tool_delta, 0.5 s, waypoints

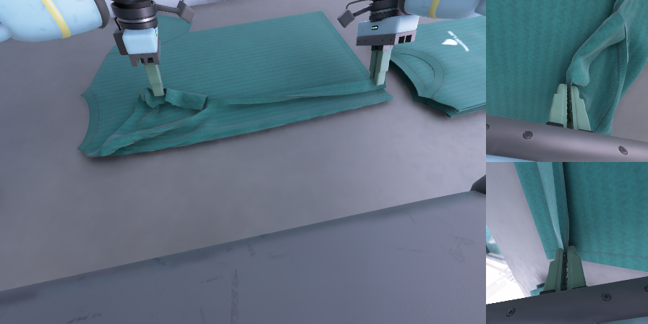R 314 362 403, 14 82 -55, -22 57 80, 4. L -183 342 352, -3 97 -26, 24 -24 -94, 4. Base. Head -12 63. Camera 1138, 0 89 45, 100 0 0

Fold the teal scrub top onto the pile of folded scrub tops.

R500500500500500500497 L501472513494500501498
